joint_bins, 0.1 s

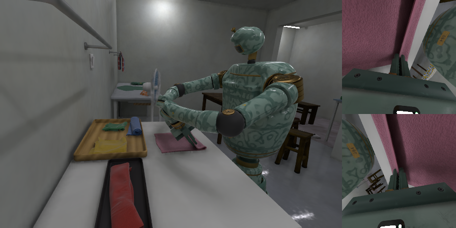R joints 81 22 -88 87 151 -124 21, 378 -77 28, -61 1 -79, 79 0 -61, 4. L joints 77 20 -83 86 152 -130 26, 379 72 28, -62 -2 -79, -79 -1 62, 3. Torso joints 299. Base. Camera 686 835 386, -23 -94 -26, -97 22 6

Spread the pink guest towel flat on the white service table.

128 128 128 128 128 128 128 52 128 128 128 128 128 128 128 54 128 128 128 128
